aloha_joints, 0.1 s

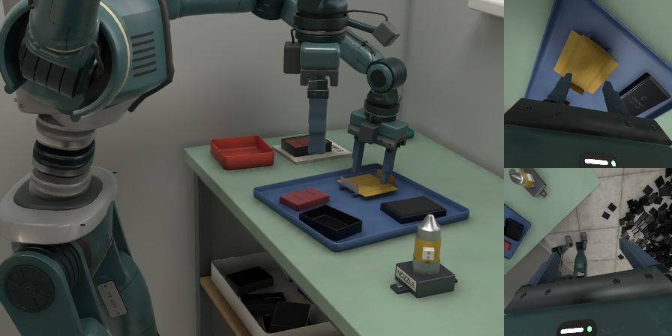R joints -23 135 28 111 -52 74 -144, 401 -283 1172, 0 0 -100, 0 -100 0, 110. L joints 89 37 -116 74 97 -70 -92, 524 279 902, -9 7 -99, 80 -60 -11, 58. Torso joints 473. Base. Camera 383 -1337 1514, -6 93 -35, 100 7 1
[1.561, 0.651, -2.033, 1.284, 1.699, -1.230, -1.608, 0.53, -0.404, 2.356, 0.494, 1.937, -0.908, 1.300, -2.514, 1.00, 0.473, 0.000, 0.000, 0.000]

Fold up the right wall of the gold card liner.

[1.556, 0.630, -2.030, 1.274, 1.666, -1.232, -1.897, 0.53, -0.404, 2.355, 0.493, 1.938, -0.909, 1.298, -2.513, 1.00, 0.473, 0.000, 0.000, 0.000]
